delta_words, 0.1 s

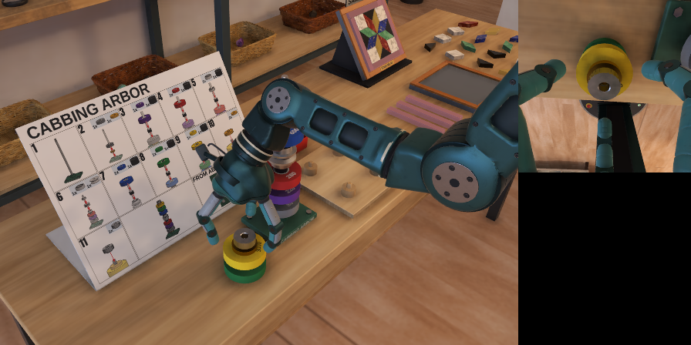R -22 599 613, 0 100 0, 94 0 33, 88, tips 0 -53 152, 45 26 152, -45 26 153. Base. Camera 694, 0 61 79, 100 0 0

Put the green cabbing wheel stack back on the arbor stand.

R down 32 away 1 tipaway 0 open 1t500499500i502501500m498501500 B500500500
